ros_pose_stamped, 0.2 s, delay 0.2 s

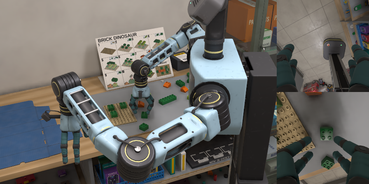R 334 -362 65, 0 0 -100, -100 2 0, 44, tips 19 -30 131, 19 30 131, -19 30 131, -19 -30 131. L 490 229 297, 0 0 -100, 0 -100 0, 112, tips 19 66 131, 19 -66 131, -19 -66 131, -19 66 131. Base. Camera 184 1136 1012, 9 -87 -49, -100 -9 -4
right_pose: {position: {x: 0.3335, y: -0.3615, z: 0.0647}, orientation: {x: -0.700, y: 0.714, z: -0.001, w: 0.000}}
right_gripper: {position: 0.0437}
right_thumb: {thumb_x: 0.0185, thumb_y: -0.0302, thumb_z: 0.1309}
right_index: {index_x: 0.0186, index_y: 0.0298, index_z: 0.1315}
right_middle: {middle_x: -0.0186, middle_y: 0.0297, middle_z: 0.1313}
right_ring: {ring_x: -0.0186, ring_y: -0.0301, ring_z: 0.1308}
left_pose: {position: {x: 0.4898, y: 0.2285, z: 0.2965}, orientation: {x: -1.000, y: 0.000, z: 0.002, w: 0.000}}
left_gripper: {position: 0.1117}
left_thumb: {thumb_x: 0.0186, thumb_y: 0.0661, thumb_z: 0.1310}
left_index: {index_x: 0.0186, index_y: -0.0661, index_z: 0.1310}
left_middle: {middle_x: -0.0186, middle_y: -0.0661, middle_z: 0.1310}
left_ring: {ring_x: -0.0186, ring_y: 0.0662, ring_z: 0.1310}
base: {forward: 0.0000, left: 0.0000, turn_left: 0.000}

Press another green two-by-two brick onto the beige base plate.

right_pose: {position: {x: 0.3313, y: -0.3614, z: 0.0619}, orientation: {x: -0.699, y: 0.715, z: 0.001, w: 0.000}}
right_gripper: {position: 0.0439}
right_thumb: {thumb_x: 0.0185, thumb_y: -0.0305, thumb_z: 0.1309}
right_index: {index_x: 0.0186, index_y: 0.0296, index_z: 0.1315}
right_ring: {ring_x: -0.0186, ring_y: -0.0298, ring_z: 0.1310}
left_pose: {position: {x: 0.4891, y: 0.2283, z: 0.2969}, orientation: {x: -1.000, y: 0.000, z: 0.001, w: 0.000}}
base: {forward: 0.0001, left: -0.0001, turn_left: -0.001}
